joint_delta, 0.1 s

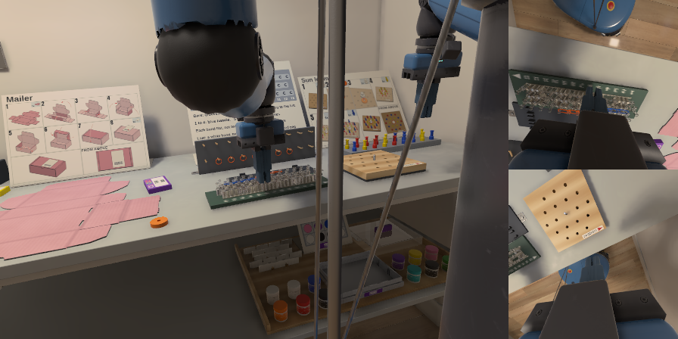R joints -5 -2 119 -1 -109 5, 435 -187 163, 14 0 -99, 0 -100 0, 2. L joints -6 -9 106 0 -97 -157, 380 182 54, 0 0 -100, -29 96 0, 4. Torso joints 755. Base. Camera -223 172 250, 96 4 -28, 2 -100 -8

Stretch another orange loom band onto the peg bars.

R500499501500500500504 L494501501500497507503 B500500500
